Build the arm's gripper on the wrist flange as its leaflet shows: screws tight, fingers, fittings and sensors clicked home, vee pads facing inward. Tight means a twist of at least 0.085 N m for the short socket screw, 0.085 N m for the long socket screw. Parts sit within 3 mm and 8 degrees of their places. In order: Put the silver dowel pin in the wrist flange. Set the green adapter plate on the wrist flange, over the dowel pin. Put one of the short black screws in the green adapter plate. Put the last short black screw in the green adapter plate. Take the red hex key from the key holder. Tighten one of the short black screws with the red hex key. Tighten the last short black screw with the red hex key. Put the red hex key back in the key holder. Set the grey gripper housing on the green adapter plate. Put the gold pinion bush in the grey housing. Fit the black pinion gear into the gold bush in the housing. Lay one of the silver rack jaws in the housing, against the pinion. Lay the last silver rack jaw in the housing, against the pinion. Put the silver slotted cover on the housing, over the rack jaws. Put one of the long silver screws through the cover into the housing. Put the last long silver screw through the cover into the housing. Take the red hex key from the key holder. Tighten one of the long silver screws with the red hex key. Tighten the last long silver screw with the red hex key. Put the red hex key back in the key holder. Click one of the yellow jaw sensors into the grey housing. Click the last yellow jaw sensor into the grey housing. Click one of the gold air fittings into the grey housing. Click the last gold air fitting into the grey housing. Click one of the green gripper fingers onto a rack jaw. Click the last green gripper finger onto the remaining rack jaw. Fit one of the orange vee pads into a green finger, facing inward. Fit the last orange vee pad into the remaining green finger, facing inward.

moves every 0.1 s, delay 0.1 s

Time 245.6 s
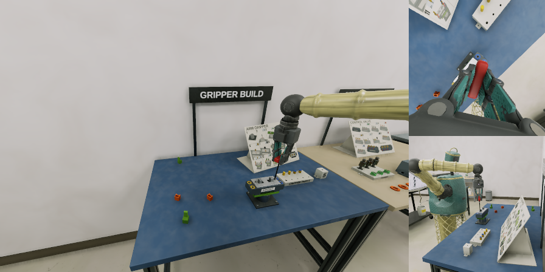C523 R583582381500600501539501408019e649509281

R499501498499553500500
R499501498499554500500e481476495
R498500498498553499500
R498500499498553500500e475474497
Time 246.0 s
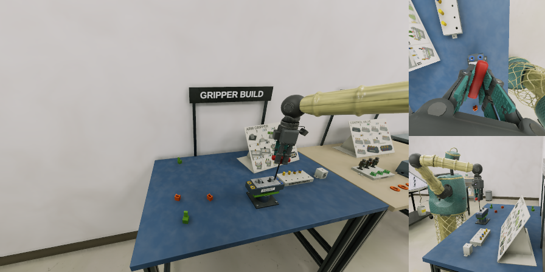C523 R583582380500600501460501408019e641498278

R498500499498554500500
R498500498499554500500e471473496
R498500498499553500500
R499500499498554500500e464472498
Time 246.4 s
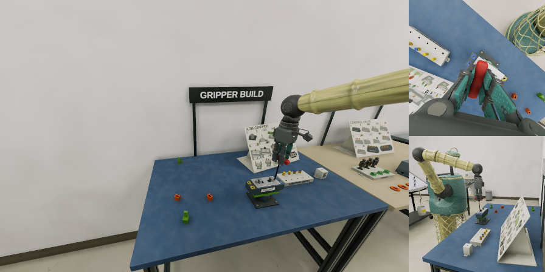C523 R583582380500600502405500468019e629487275

R498500500498553500500
R498500500498553499500e456473501
R499500499498554499500
R499500498499554500500e452477500
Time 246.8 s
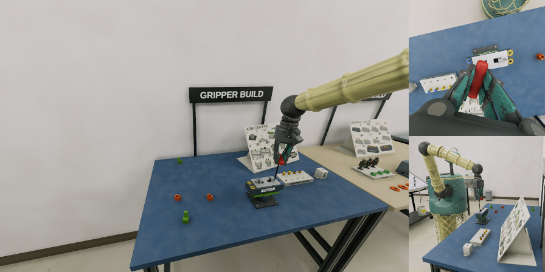C523 R583582380499600501412499548019e611475274

R499499498499553499500
R499499498498553499500e447481504
R499499499498554499500
R499499499498553499500e445486507
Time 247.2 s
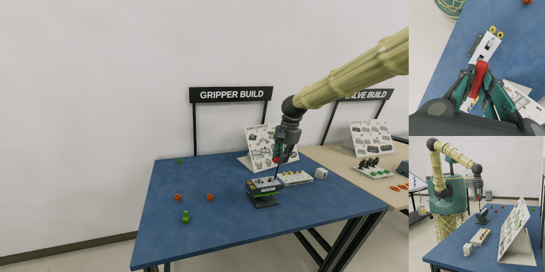C523 R583582380499600501465499594019e595468274

R499499498499550499500
R499499498499544499500
R498499499498532499500
R498499500498515499500
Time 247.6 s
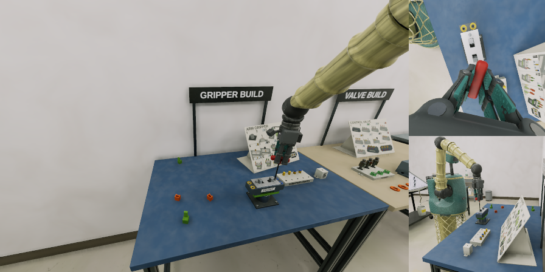C523 R583583380499600502539499592019e570463277

R499499499498504499500
hold
hold
R500496498499496500500
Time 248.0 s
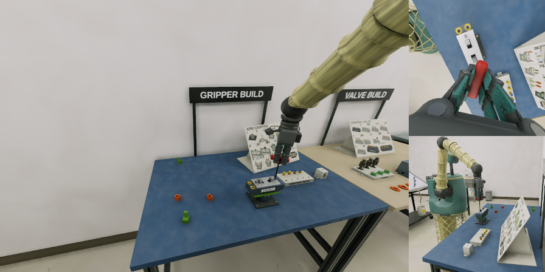C523 R583583380499600501543499590019e568463278

R500494498499490500500e511500497
R500494498499482499500e520501496
R499497500499473500500
R499499500499459500500
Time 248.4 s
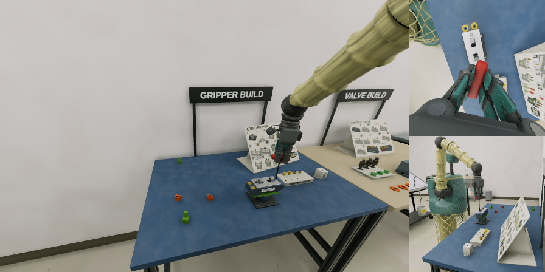C523 R583581380500600500517500599019e576464276

R498500500500448500500e552511494
R499500499500444501500
R500500499500444501500
R500500500500444501500e555521498
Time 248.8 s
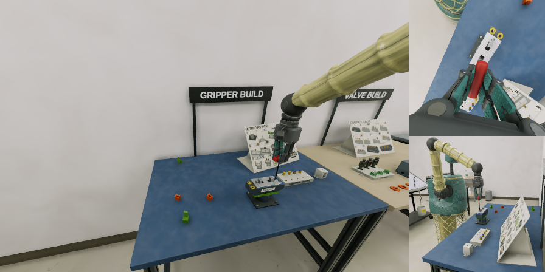C523 R583580380500600500439500579019e599469273

R499500499500443500500
R500500499500443500500e551527502
R501501499500444501500
R501501500500444501500
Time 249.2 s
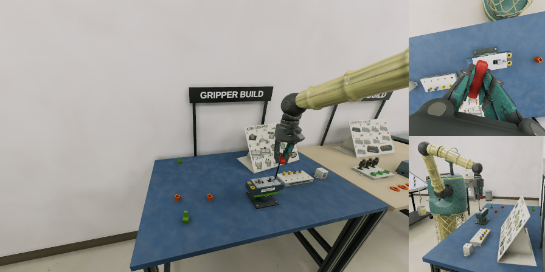C523 R583581379500600500400500504019e622481274

R500500500500444500500e539530506
R499499500500443500500
R500500501500443500500e532531507
R501501501500444500500
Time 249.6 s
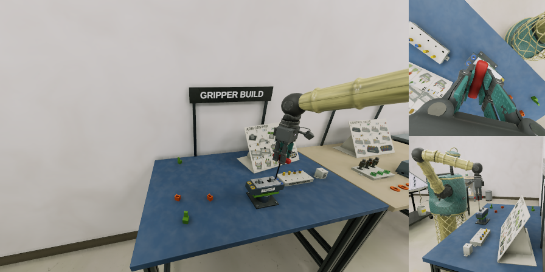C523 R584580380500600500432500426019e637494276

R500500501500445501500
R499500501500446501500e522527508
R499500501500446500500
R499500502500446500500e516524509
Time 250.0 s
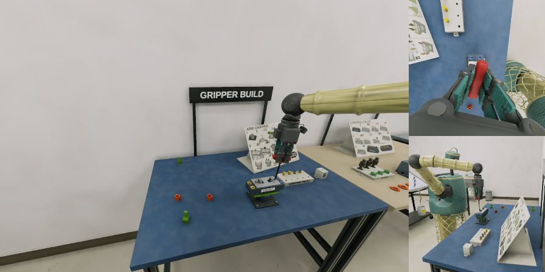C523 R584581380500600500510500400019e647506279

R499500501500446501500
R499500501500447501500
R498500501500448500500e510519508
R497500501500448500500
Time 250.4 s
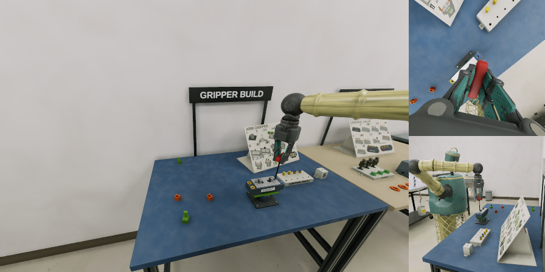C523 R584580381500600500573500431019e651513282

R498500501500448501500
R499499501500451501500
R499499500500458501500
R498500500500470500500e505511504
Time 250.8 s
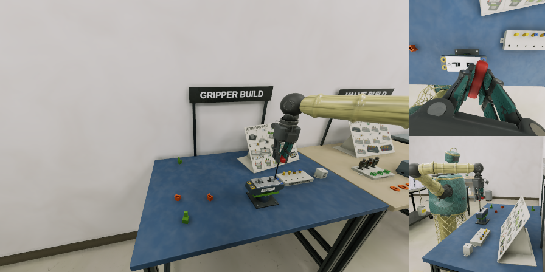C523 R583580381500600500600500500019e655520285

R499500500500485500500
hold
R499499500
hold
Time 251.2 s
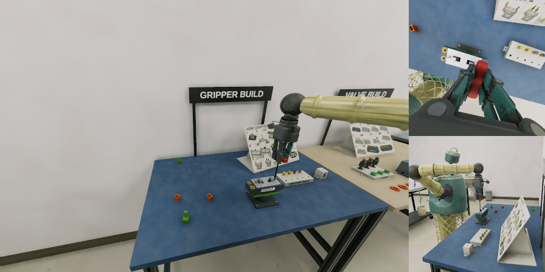C523 R583581381500600500598500521019e656523286

R499500500
R499502500
R499503499
R499503499
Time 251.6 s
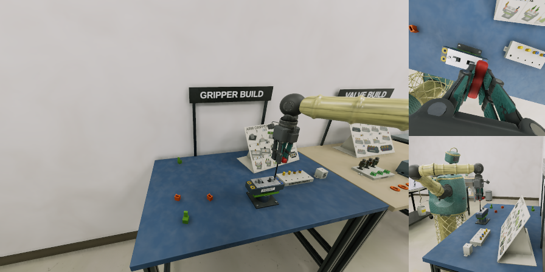C523 R583581381500600500598500520019e656523286

R500504500500503500500
R500505500500510500500
R500505500500522500500
R501505499500536500500
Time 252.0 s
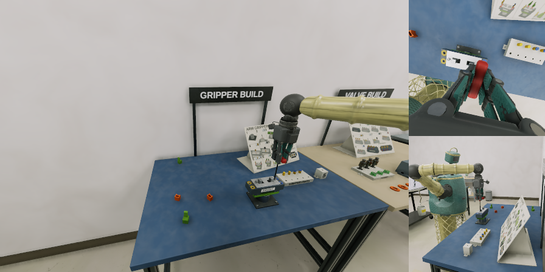C523 R583581381500600501600500509019e656522286

R501505499499547500500e494488496
R500505499499552499500e493487496
R500505498499554499500e490484496
R501504497499555500500e490482495
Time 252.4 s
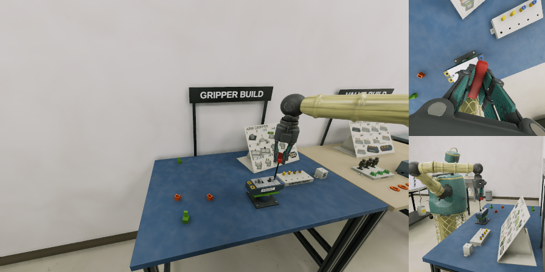C523 R584581381500600502575501434019e653515282

R501504497498554500500e488480495
R500504498498554500500e485479496
R499503498498554499500e483478496
R499501498499555499500
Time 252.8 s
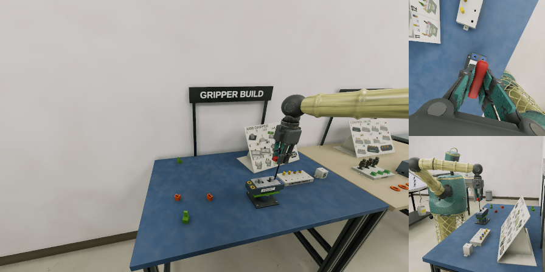C523 R584582380499600501513501401019e649509280

R499501498499555499500e479473495
R499501498498554499500
R498501499498553499500e473472497
R499501499498554499500
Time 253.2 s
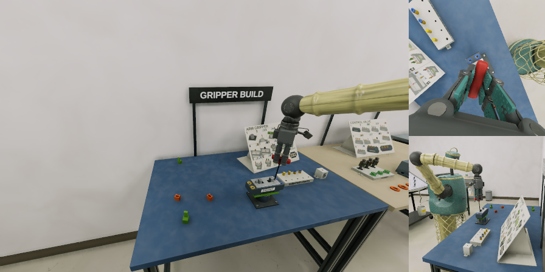C523 R584582380500600501435501424019e640498277

R499500498498553500500
R499500498499553500500e466472497
R498500499498554499500
R499500499498554499500e457473500
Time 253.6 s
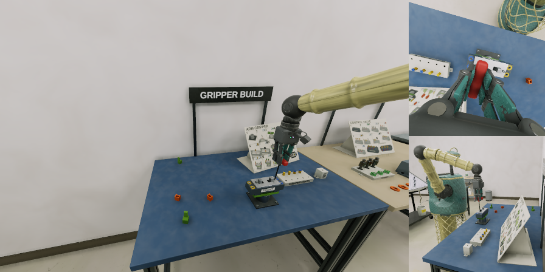C523 R583583380499600501400499506019e623482274

R499500499498554499500
R499500499498554499500e453475501
R500500498498554499500
R500500498498554499500e448478503
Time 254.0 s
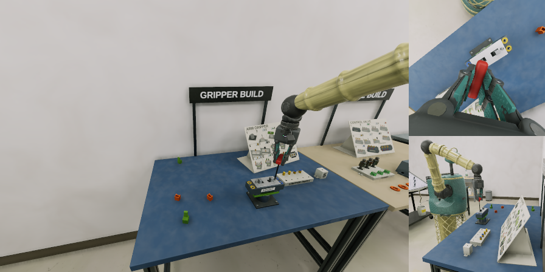C523 R583582380499600501436499577019e604472274

R500499498499554499500
R500499498498554499500e443484506
R500499498498551498500
R500499498498544498500e449492508
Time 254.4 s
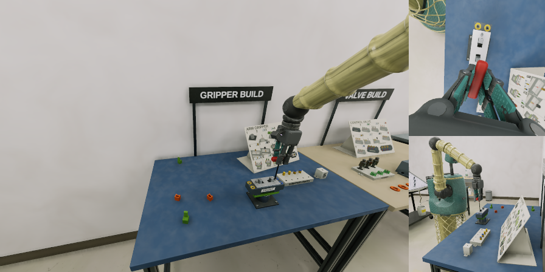C523 R583583380498600502511499599019e582465275

R500499498498534498500
R501499498498518498500
R501499499498506498500
hold
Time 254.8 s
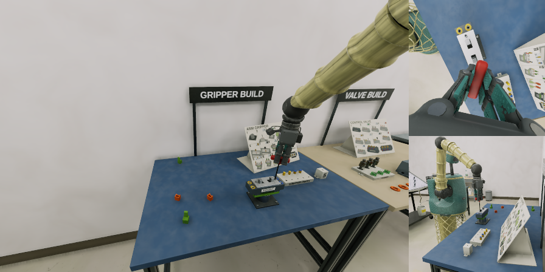C523 R583583380498600502542499591019e573464276

R501499498
R501498498498498498500
R501496498498495498500
R501494498498490498500
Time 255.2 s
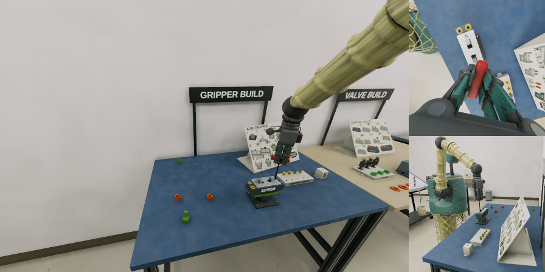C523 R583582380498600502541499591019e572464276

R501494498499481499500e517501497
R499497499499470500500e532504495
R499500500500457500500
R499501500500447500500e554513495
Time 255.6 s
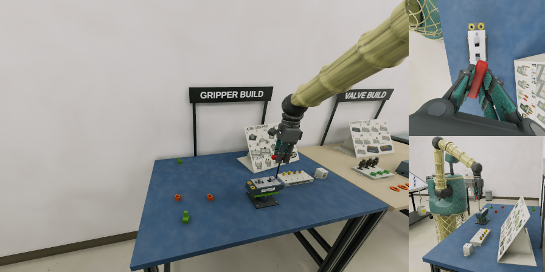C523 R583581379500600500495500600019e585465274

R499500499500444500500
R500500499500444501500e556520497
R500500499500444501500
R500500500500444501500e551526501
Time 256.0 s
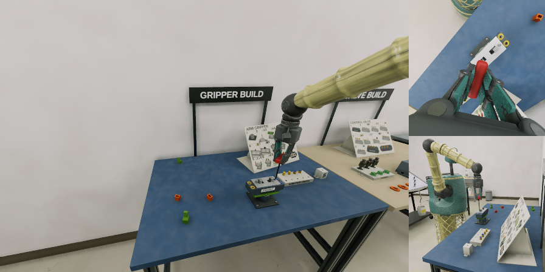C523 R583581379500600500421500561019e609474273

R500500500500443500500
R501501500500444500500e544530504
R500500500500444500500
R500500500500443501500e538531506
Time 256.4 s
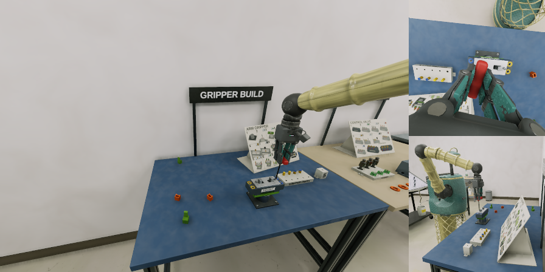C523 R584580379500600500403500478019e629486274

R500500501500444501500
R500500501500444500500e529530508
R499500501500445500500
R499500501500445501500e523528508
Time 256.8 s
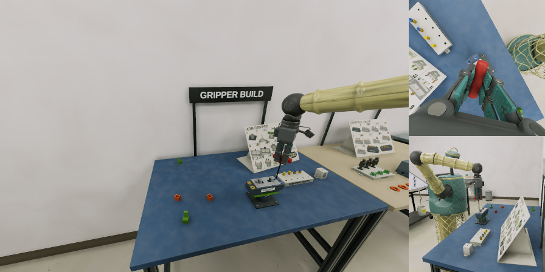C523 R584581380500600500445500417019e639496277

R499500502500446501500
R499501502500446500500e517524508
R499500501500447500500
R499500501500446501500
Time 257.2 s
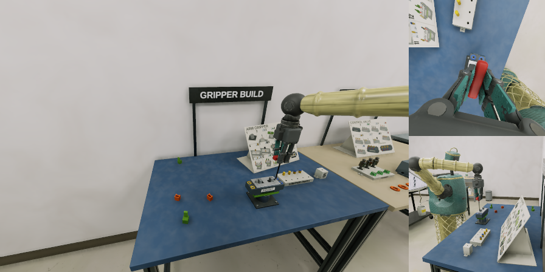C523 R584581380500600500524500403019e648508280

R498500502500447501500e512521508
R497500502500448501500
R498500501500449501500
R498499500501449500500
